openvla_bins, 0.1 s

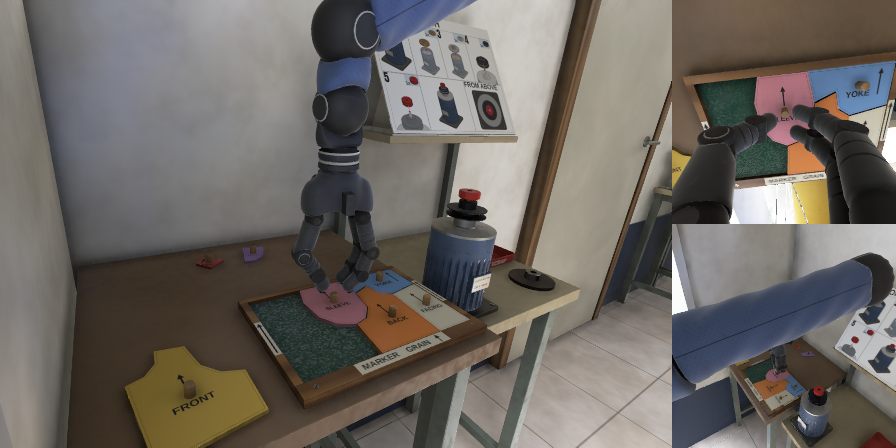R -2 87 600, -3 94 34, 93 -10 36, 18, tips 0 -21 177, 15 20 179, -15 19 178. Camera 337, 6 -94 -32

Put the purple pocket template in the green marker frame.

119 121 136 127 138 132 30 128 128 128 128 128 128 128 128 128
